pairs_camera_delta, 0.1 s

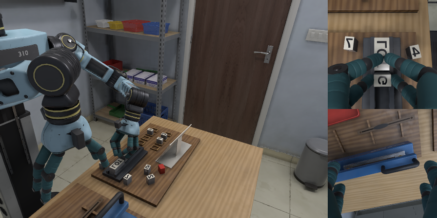R -189 133 469, -6 89 46, 66 -31 68, 112, tips 19 -66 131, 19 66 131, -19 66 131, -19 -66 131. L -160 169 841, -28 96 0, -88 -26 40, 0, tips 19 10 128, 19 -6 127, -19 -18 131, -19 19 131. Base. Camera 623, 5 -89 -46

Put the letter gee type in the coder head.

R: position x=+0 y=+0 z=+0 | L: position x=+0 y=+5 z=+2 grip=-1 thumb thumb_x=+0 thumb_y=+0 thumb_z=+0 index index_x=+0 index_y=+0 index_z=+0 middle middle_x=+0 middle_y=+13 middle_z=-5 ring ring_x=+0 ring_y=-13 ring_z=-4 | base forward=+0 left=+0 turn_left=+0.0
